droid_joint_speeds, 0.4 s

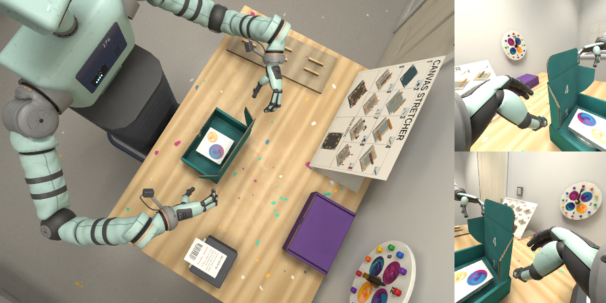R joints 39 54 -13 105 107 -67 39, 527 -176 1045, -6 65 -75, 91 34 22, 50, tips 13 8 105, 18 71 105, 3 71 106. L joints 42 30 2 99 103 -95 42, 541 147 1045, -12 -66 -74, -88 41 -23, 50, tips 13 -8 105, 17 -71 105, 4 -71 105. Torso joints 252. Base. Camera 608 -183 1902, -9 17 -98, 86 50 1

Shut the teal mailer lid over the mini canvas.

[-0.22, -0.17, -0.06, -0.02, -0.38, 0.44, 0.82, 0.38, 0.000, 0.000, 0.000, 0.000, 0.000, 0.000, 0.000, 0.000, 0.000, -0.23, -0.23, 0.03, -0.01, -0.35, 0.35, 0.70, 0.37, 0.000, 0.000, 0.000, 0.000, 0.000, 0.000, 0.000, 0.000, 0.000, -0.003, 0.000, 0.000, 0.000]
